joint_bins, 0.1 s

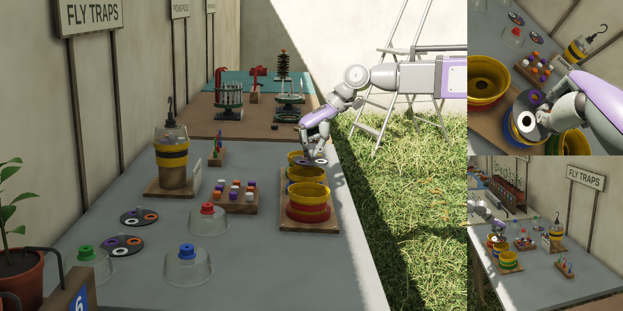R joints 21 86 63 16 -53 -27, 665 -179 134, -1 0 -100, 100 0 -1, 0, tips 15 40 122, 17 62 122, 7 32 71, -8 28 64, -17 31 56. Torso joints 672. Base. Camera 833 1066 521, 3 -95 -30, -100 -4 0

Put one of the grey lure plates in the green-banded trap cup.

138 129 144 138 115 102 2 128 128 128 128 128 128 128 128 128 128 128 128 128 128 128 128 128 128 128
